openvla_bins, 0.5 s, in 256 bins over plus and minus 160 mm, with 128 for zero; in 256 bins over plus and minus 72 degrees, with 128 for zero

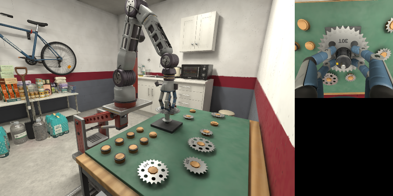R 116 48 753, 0 97 24, 61 -19 77, 35, tips 19 -25 146, 18 25 146, -18 25 146, -18 -26 146. Camera 359, 1 -97 -24

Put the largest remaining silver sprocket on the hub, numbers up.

130 106 119 128 128 128 100 128 120 128 128 135 128 128 135 128 128 121 128
